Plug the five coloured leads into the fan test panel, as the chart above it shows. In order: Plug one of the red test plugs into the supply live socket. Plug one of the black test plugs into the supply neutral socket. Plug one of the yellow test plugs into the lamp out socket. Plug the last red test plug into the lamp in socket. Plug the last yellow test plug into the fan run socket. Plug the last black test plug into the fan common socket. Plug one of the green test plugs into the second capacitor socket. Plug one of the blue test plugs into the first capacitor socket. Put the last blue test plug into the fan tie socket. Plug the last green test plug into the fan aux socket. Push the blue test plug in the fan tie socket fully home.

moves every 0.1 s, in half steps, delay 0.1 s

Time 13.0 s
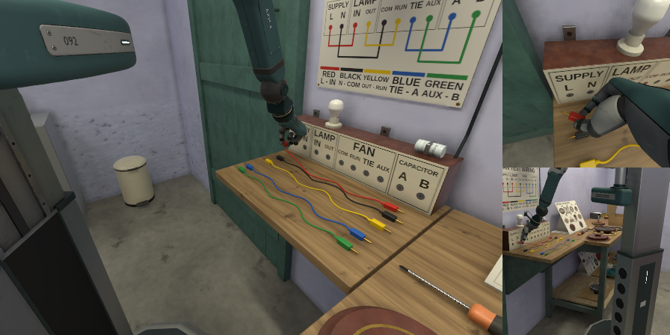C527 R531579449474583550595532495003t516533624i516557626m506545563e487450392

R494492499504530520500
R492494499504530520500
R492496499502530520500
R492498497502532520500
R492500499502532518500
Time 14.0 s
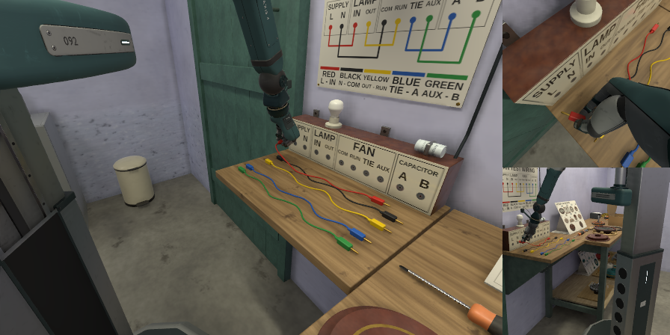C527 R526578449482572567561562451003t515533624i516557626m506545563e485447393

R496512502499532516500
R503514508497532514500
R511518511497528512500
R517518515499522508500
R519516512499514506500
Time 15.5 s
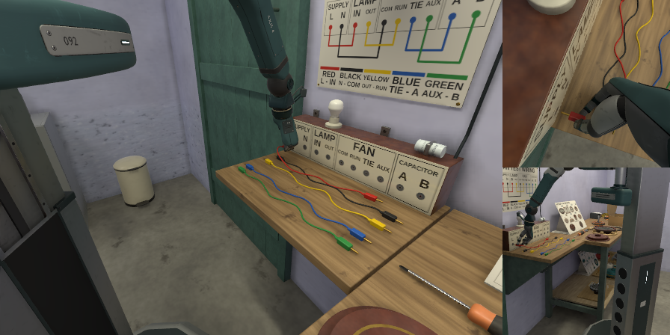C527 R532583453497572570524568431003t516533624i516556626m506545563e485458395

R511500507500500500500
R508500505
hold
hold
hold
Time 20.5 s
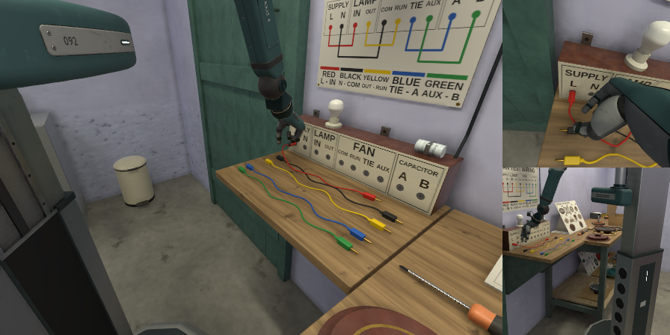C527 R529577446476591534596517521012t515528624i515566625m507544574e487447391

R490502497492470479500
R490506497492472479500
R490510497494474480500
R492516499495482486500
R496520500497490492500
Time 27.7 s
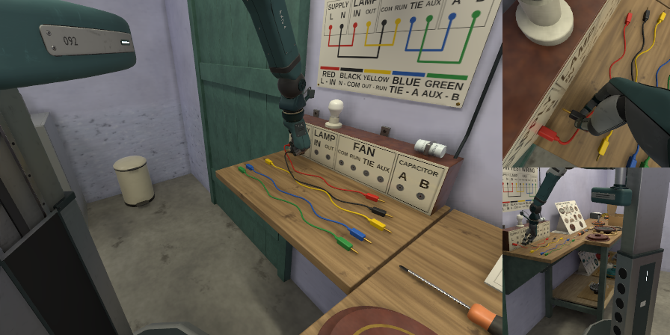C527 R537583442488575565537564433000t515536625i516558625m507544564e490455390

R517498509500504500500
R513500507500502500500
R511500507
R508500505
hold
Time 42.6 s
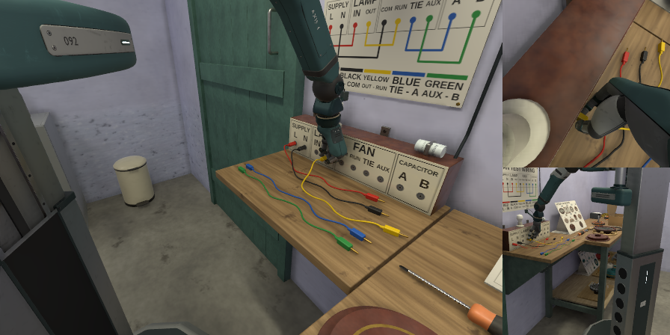C527 R559583425488577563542561433006t513533624i515562626m507545562e500460378

R507472465499488494500t502497500i500503499m500499508
R507476463499476490500m500500505
R507484465497470488500i500499500m500500504
R507490469495466488500t500500501m500500502
R506492473495466486500m500500502
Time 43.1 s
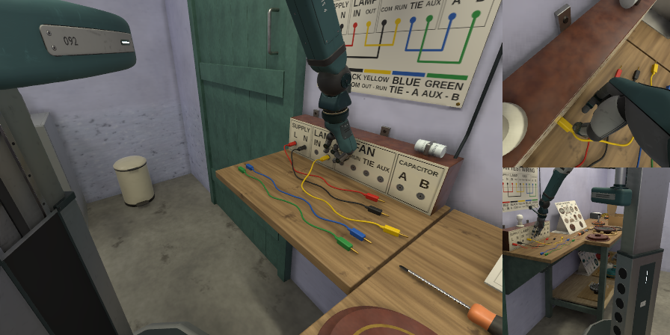C527 R560577416483579559558557441012t515528624i515566625m507544571e502451374

R506494473495466486500m499500502
R506492473495466486500m499500502
R506494473493468487500m500500502
R506494473493468487500
R506494475493468485500
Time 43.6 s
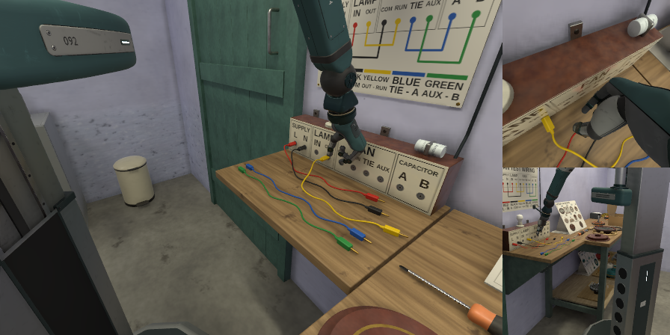C527 R562576409476584548580545460012t515528625i515566625m506543573e503447370

R506494477493468485500
R506496477491468485500
R508498477489468487500
R510498477489468487500
R510498479489468485500
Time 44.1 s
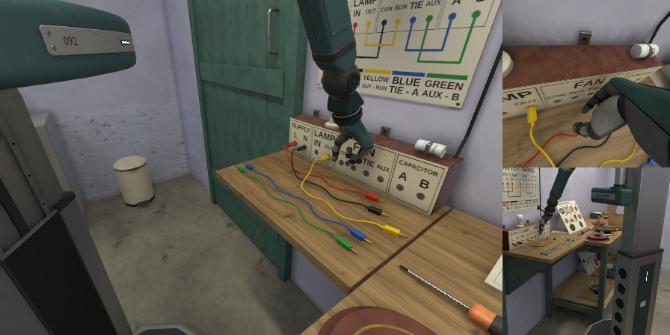C527 R563575402476591534593531483012t515528625i515566625m507543574e504445366

R510498479489468485500
R510498479489470485500
R510500481489470485500
R511500483487470485500
R513502483487468485500
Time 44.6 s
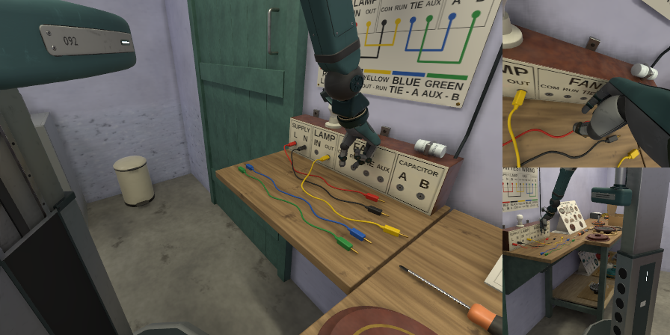C527 R566575396482597517598517508012t515528625i515566625m507543574e505444364

R514502481485470483500
R514504481485470483500
R513504483485470485500
R513504485485472485500
R515504483485472483500
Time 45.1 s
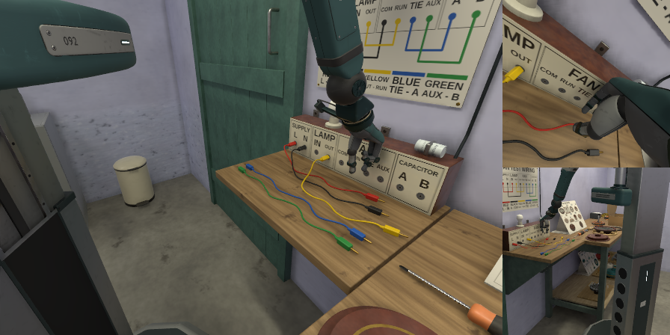C527 R570576391493600499594506534012t515528625i515566625m507543574e506445362

R515506483483472483500
R515506483483472483500
R515506485483472483500
R513508485483474485500
R513512485483478487500
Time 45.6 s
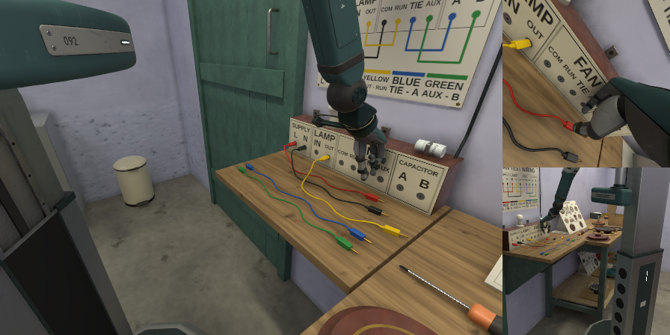C527 R575577386511598484583500556012t515528625i515566625m507543574e507447360

R509518487489484491500
R505522494493490493500
R502516498
R500506498
hold
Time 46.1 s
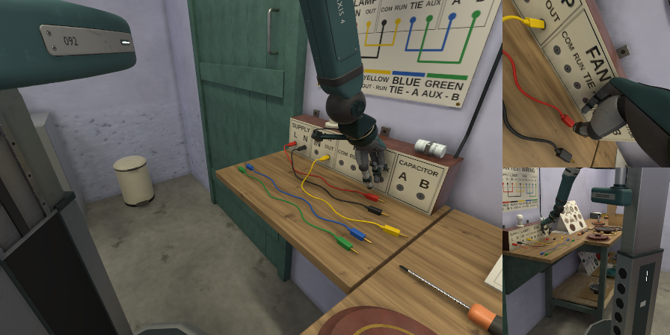C527 R577581384519596478576500565012t515528625i515566625m507543574e508452360

hold
R498506502498496498500
R498516502496492496500
R498522500494490495500
R498526500493488493500
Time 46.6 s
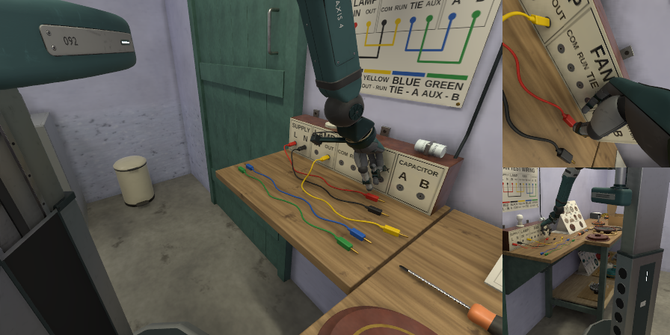C527 R577583384521595477574500567012t515528625i515566625m507543574e508453360

R498528500494490495500
R498528500
R500524502500498498500
R498520500
R500512500
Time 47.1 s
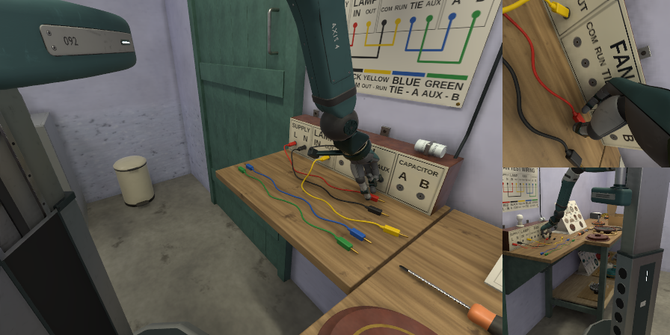C527 R577590384526593475570500572012t515528625i515566625m507543574e509460361

R500504500500500500500
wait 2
Rt500506500i500496500
hold
Rt500506500i500496500
Rt500506500i500495500
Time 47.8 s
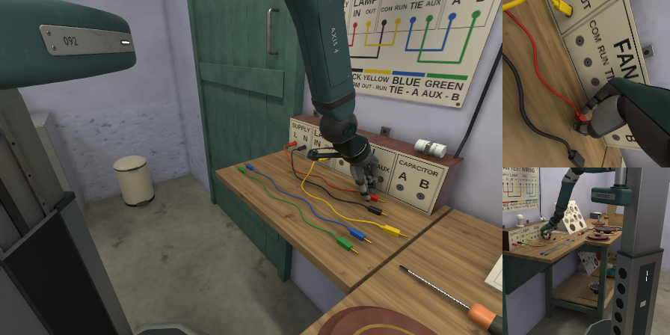C527 R577591384526593475570500572006t515532625i515563625m507543574e509462361

Rt500506499
Rt500504500i500497500
Rt501506498i501494498m500500499
Rt502512495i502488495m500500497
Rt502517493i503483493
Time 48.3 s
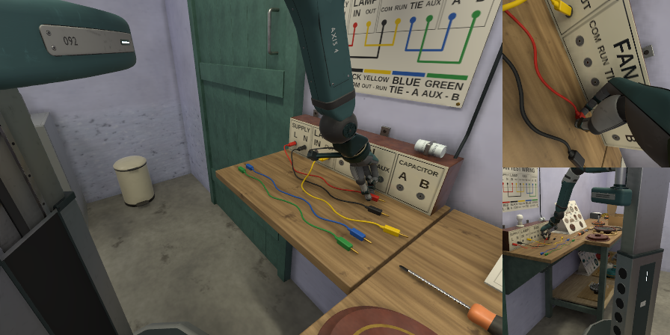C527 R577591384526593475570500572001t515536625i515560626m507543574e509461361

Ri503484494m500500497
Rt502517494m500500497
Rm500500497
R498490498m500500497
R494474497
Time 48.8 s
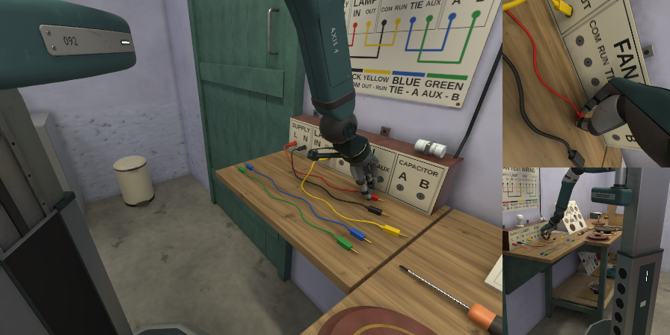C527 R577591384526593475570500572000t515537624i516559625m507544569e509462361

R486460501496496500500m500500497
R479454512492488503500
R474458524486480503500m500500497
R471466537482474504500
R468474543480470504500
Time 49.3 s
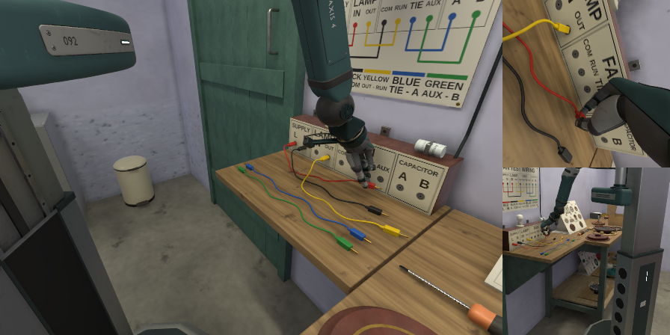C527 R572582386527592472564505577000t515537624i516559625m507544565e507451363

R466480543480468506500m500501498
R464486545482468506500
R464488547482468504500
R462492547482468504500
R462494547484468503500
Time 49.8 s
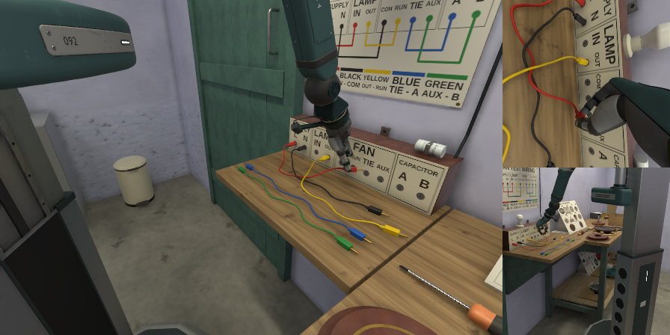C527 R564576397534587465539521590000t515537624i516559625m507545563e502444370

R462498547484468503500
R462500547484468503500
R462500547484468503500
R462502547484466503500
R462504547486466501500
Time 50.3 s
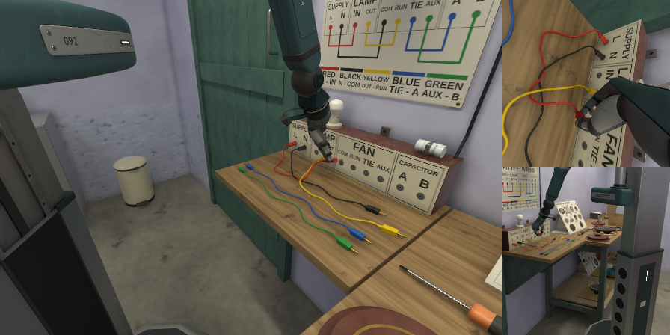C527 R554576409542583464511535593000t515537624i516559625m507545563e497443378

R462504547486468501500
R462506545486468503500
R462508545486466503500
R464510543486466501500
R467512541486466503500
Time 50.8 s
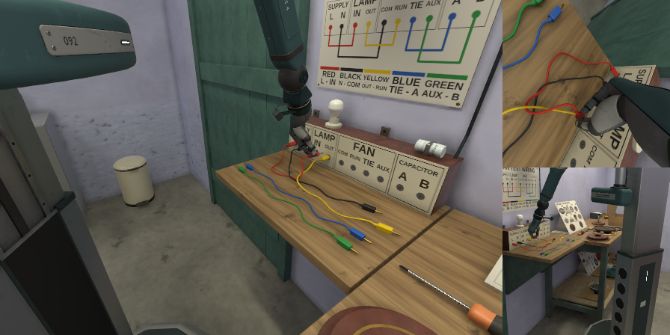C527 R545577422551579467482547586000t515537624i516559625m507545563e492445386

R477516540488470503500
R491520537490474503500t504516494
R507520530492482503500
R516520523494488501500
R515514515498492500500
